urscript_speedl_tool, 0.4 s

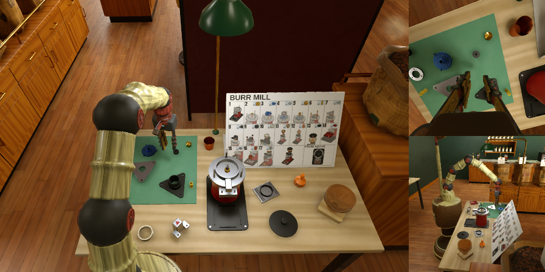R -172 948 795, 1 100 -1, 97 -1 -26, 33. Base. Camera 1084, -1 75 67, 100 1 0

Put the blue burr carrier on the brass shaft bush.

speedl(in_tool([0.062, -0.194, 0.094, 0.01, 0.01, -0.29]), a=5)
rq_move(191)
set_base([0.000, 0.000, 0.000])
